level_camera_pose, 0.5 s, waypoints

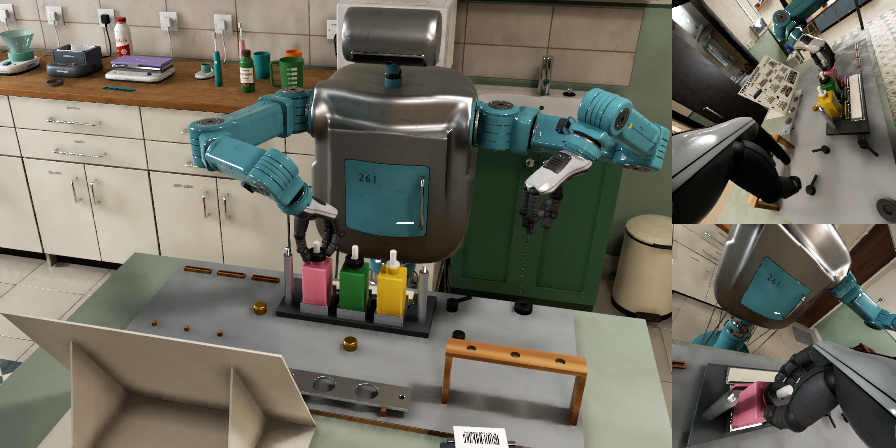R -39 678 1180, -1 100 -1, 79 2 61, 32, tips 15 22 124, 24 69 125, 7 69 125. L 359 580 1103, 0 100 0, 86 0 52, 11, tips 15 -28 124, 15 -65 126, 6 -43 74. Base. Camera 834, 0 46 89, 100 0 0
R490669545499600499579502561032t500500500i500500500m500500500 L590645526500600500586500552011t500500500i500500500m500500500 B500500500

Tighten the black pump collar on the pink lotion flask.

R490670545498600501594502466014t501518496i499493498m499492497 L590645526500600500586500552010
